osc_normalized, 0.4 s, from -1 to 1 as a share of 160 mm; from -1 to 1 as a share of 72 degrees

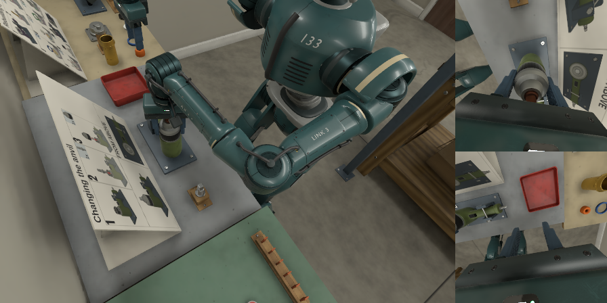R 396 -314 221, 0 0 -100, 1 -100 0, 45. L 426 -51 118, 0 0 -100, 91 -42 0, 58. Base. Camera 602 387 737, -37 -40 -83, -83 54 11

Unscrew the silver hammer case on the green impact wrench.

[0.000, 0.000, 0.000, 0.000, 0.000, 0.000, 0.17, 0.002, 0.002, 0.003, 0.001, 0.002, -0.010, -0.32, 0.000, 0.000, 0.000]
